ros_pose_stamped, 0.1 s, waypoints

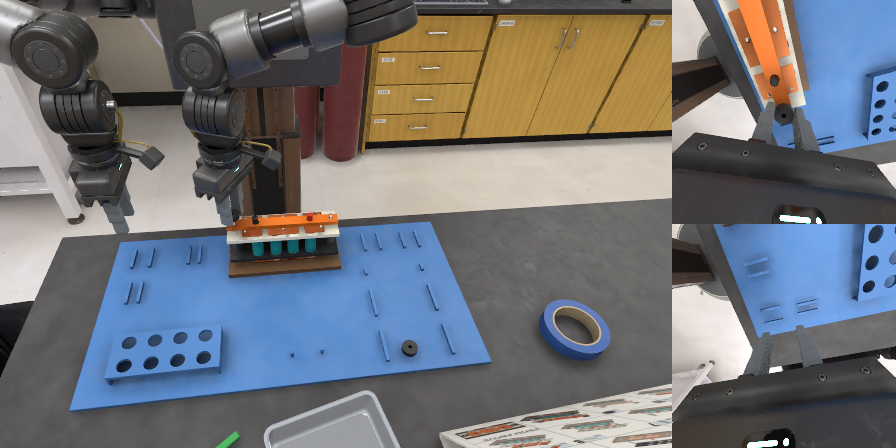R 421 -243 150, 0 0 -100, 100 -1 0, 34. L 407 -63 131, 0 0 -100, 86 -51 0, 25. Base. Camera 1005 12 662, -71 14 -69, 15 99 5
right_pose: {position: {x: 0.4215, y: -0.2425, z: 0.1500}, orientation: {x: 0.710, y: 0.704, z: -0.001, w: 0.002}}
right_gripper: {position: 0.0340}
left_pose: {position: {x: 0.4070, y: -0.0631, z: 0.1308}, orientation: {x: -0.868, y: -0.497, z: 0.001, w: 0.001}}
left_gripper: {position: 0.0253}
base: {forward: 0.0000, left: 0.0000, turn_left: 0.000}

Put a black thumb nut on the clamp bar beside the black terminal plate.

right_pose: {position: {x: 0.4215, y: -0.2427, z: 0.1498}, orientation: {x: 0.704, y: 0.710, z: 0.001, w: 0.001}}
left_pose: {position: {x: 0.4074, y: -0.0626, z: 0.1262}, orientation: {x: -0.868, y: -0.497, z: 0.000, w: 0.001}}
left_gripper: {position: 0.0000}
